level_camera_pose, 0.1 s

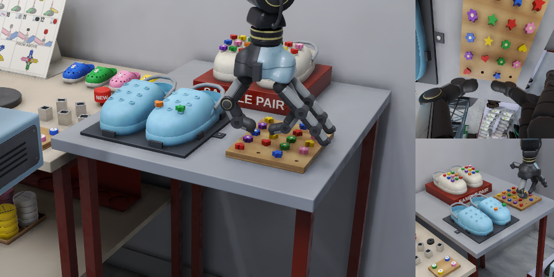R 113 483 1145, 1 100 -1, 94 -1 -33, 24, tips 0 -25 158, 30 124 157, 0 22 160, -30 125 157. Camera 1386, 1 40 92, 100 -1 0
R528621536501600499594499467024t500500500i500500500m500500500r500500500

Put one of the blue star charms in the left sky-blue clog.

R534623534501600500596500472024
